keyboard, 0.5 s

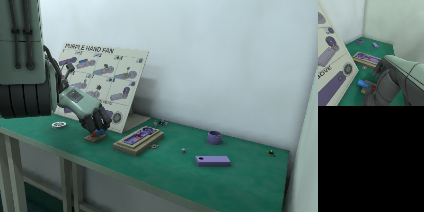R -192 330 783, 21 91 35, 86 0 -50, 20, tips 22 29 129, 23 84 130, 8 52 90, -13 49 80. Camera 368, 2 30 95, 100 -5 0

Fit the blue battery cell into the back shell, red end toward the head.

> d1 f6 w2 x6 thumb 0 5 0 index 0 -4 0
